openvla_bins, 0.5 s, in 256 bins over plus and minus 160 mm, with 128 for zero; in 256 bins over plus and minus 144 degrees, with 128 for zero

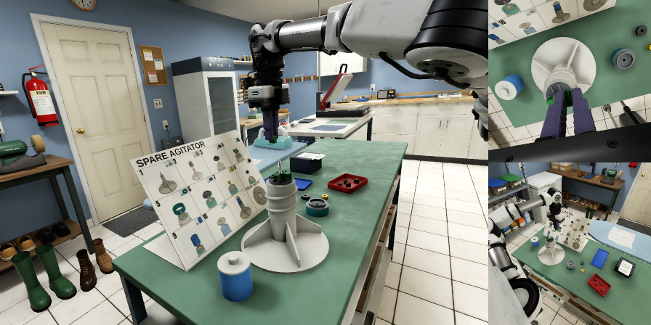R 71 -71 617, 8 95 29, 65 -27 71, 10. Base. Camera 403, -9 -95 -29

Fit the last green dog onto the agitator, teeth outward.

125 157 111 128 124 127 17 128 128 128
